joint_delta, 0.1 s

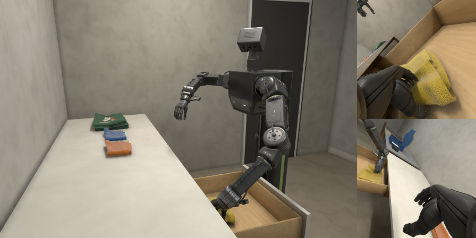R joints 98 84 -112 137 71 -31 12, 406 -193 1008, 14 15 -98, 66 72 21, 53, tips 13 7 105, 18 72 105, 3 73 105, -10 73 102, -24 75 92. L joints 30 48 -62 51 121 -63 -119, 408 344 678, 1 -8 -100, 0 100 -8, 61, tips 12 -3 104, 18 -78 105, 3 -76 105, -11 -76 102, -23 -76 91. Torso joints 760. Base. Camera 852 1226 1372, -28 -93 -24, -96 29 -2

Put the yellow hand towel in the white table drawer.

R500500500500501500500501t500500500i500500500m500500500r500500500l500500500 L504505489520490514521510t500505500i500493499m500495500r500495500l500495498
